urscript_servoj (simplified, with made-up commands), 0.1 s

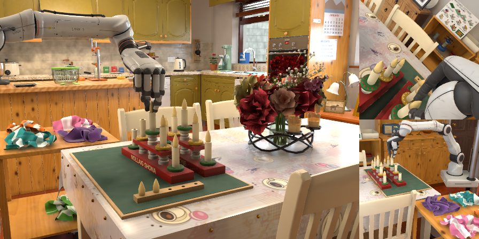R joints -32 32 58 -71 104 53, 698 241 984, 2 -3 -100, 62 -78 3, 3, tips 21 49 176, 22 84 179, 9 63 100, -14 58 88, -30 58 80. Torso joints 333. Camera 695 -863 1136, 8 98 -18, 100 -9 -1
servoj([-0.5647, 0.5557, 1.0164, -1.2464, 1.8164, 0.9194])
rq_move(250)
set_thumb([0.021, 0.049, 0.176])
set_index([0.022, 0.084, 0.179])
set_middle([0.009, 0.063, 0.100])
set_ring([-0.014, 0.058, 0.088])
set_little([-0.030, 0.058, 0.080])
set_torso([0.333])

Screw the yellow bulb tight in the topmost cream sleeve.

servoj([-0.5648, 0.5570, 1.0147, -1.2459, 1.8164, 0.9192])
rq_move(239)
set_thumb([0.021, 0.045, 0.176])
set_index([0.022, 0.087, 0.178])
